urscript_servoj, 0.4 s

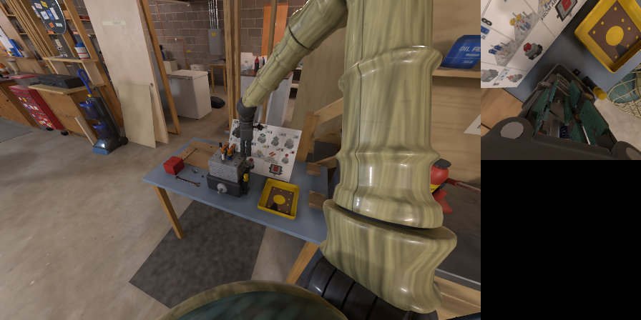R joints 152 22 -6 109 -25 -42 -58, 675 -424 215, 0 0 -100, -88 48 0, 22. Torso joints 602. Base. Head -32 38. Camera 123 -47 683, 67 -42 -62, -53 -85 0
servoj([2.6589, 0.3903, -0.1060, 1.9014, -0.4407, -0.7414, -1.0182])
rq_move(205)
set_torso([0.602])
set_base([0.000, 0.000, 0.0000])
set_head([-0.5599, 0.6631])

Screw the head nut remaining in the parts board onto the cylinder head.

servoj([2.6518, 0.5152, -0.0027, 1.8803, -0.6435, -0.8113, -1.4518])
rq_move(232)
set_base([0.000, 0.000, -0.0004])
set_head([-0.5574, 0.6622])
